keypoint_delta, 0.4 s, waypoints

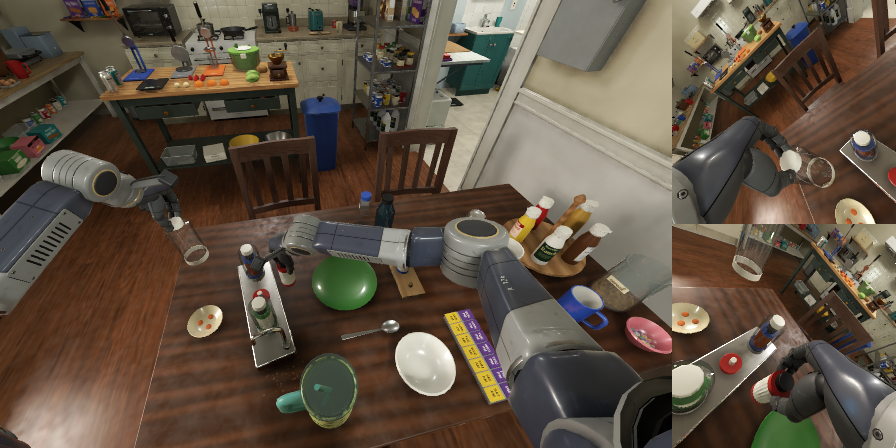R -142 597 429, 1 100 0, -63 1 78, 34, tips 14 22 124, 24 71 126, 6 71 125, -10 42 56, -22 42 51. L -395 443 449, 0 100 0, 18 0 -98, 24, tips 13 -26 124, 21 -66 125, 6 -64 125, -10 -43 56, -22 -42 51. Base. Camera 778, 0 71 70, 100 0 0

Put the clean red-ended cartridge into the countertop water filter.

R417508478496500520501499482t504538485i497478493m500481493r499501500l500500500 L500500500497500514503500485t506457480i499525490m499518491r500500500l500500500 B500500500
